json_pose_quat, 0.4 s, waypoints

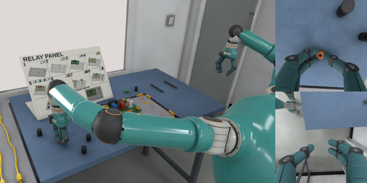R 445 -360 177, 0 1 -100, 100 -1 0, 34, tips 0 -26 146, 12 25 146, -12 25 147. L 512 575 16, 1 -1 -100, -100 0 -1, 11, tips 0 15 144, 12 -14 146, -12 -13 145. Base. Camera -206 775 623, 70 -55 -46, -58 -81 8
{"right": {"position": [0.445, -0.360, 0.177], "rotation": [0.003, -0.711, -0.703, -0.004], "gripper": 0.034, "thumb": [0.000, -0.026, 0.146], "index": [0.012, 0.025, 0.146], "middle": [-0.012, 0.025, 0.147]}, "left": {"position": [0.512, 0.575, 0.016], "rotation": [0.002, -0.708, 0.706, -0.006], "gripper": 0.011, "thumb": [0.000, 0.015, 0.144], "index": [0.012, -0.014, 0.146], "middle": [-0.012, -0.013, 0.145]}, "base": [0.000, 0.000, 0.000]}

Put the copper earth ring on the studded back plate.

{"right": {"gripper": 0.033, "thumb": [0.000, -0.025, 0.145], "middle": [-0.012, 0.024, 0.146]}, "left": {"position": [0.512, 0.573, 0.029], "gripper": 0.000, "thumb": [0.000, 0.006, 0.141], "index": [0.012, -0.008, 0.144], "middle": [-0.012, -0.008, 0.143]}}
